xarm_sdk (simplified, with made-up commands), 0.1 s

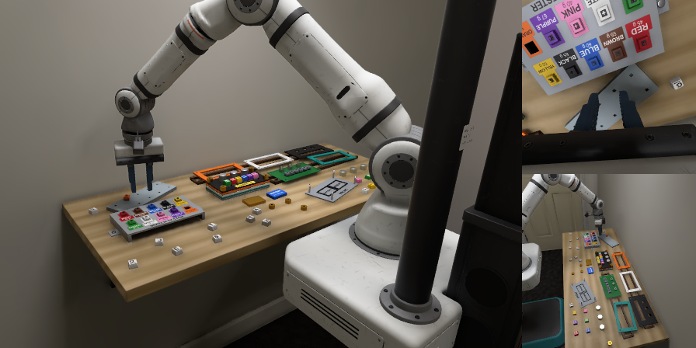R 606 274 64, 10 -3 -99, 31 95 0, 28. Camera -328 664 498, 71 -59 -37, -63 -78 3
arm.set_servo_cartesian([606.0, 274.5, 64.4, -179.9, 5.8, 161.9])
arm.set_gripper_position(217)

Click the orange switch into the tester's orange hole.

arm.set_servo_cartesian([648.7, 291.0, 58.2, -180.1, 2.6, 152.9])
